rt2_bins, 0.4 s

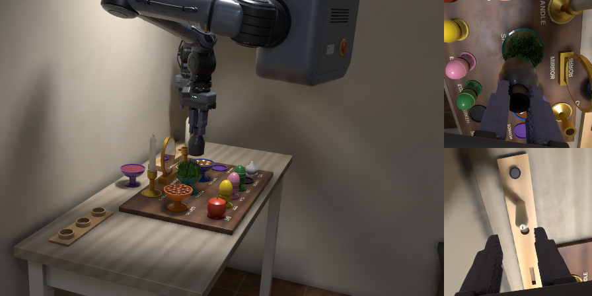R 593 -263 187, -1 0 -100, -97 -23 1, 38. L 283 102 221, 1 1 -100, 100 -3 1, 23. Base. Camera -578 1336 634, 50 -81 -30, -84 -54 7

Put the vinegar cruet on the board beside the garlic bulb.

0 135 87 73 127 128 132 151 103 59 122 127 129 130 207 128 128 128
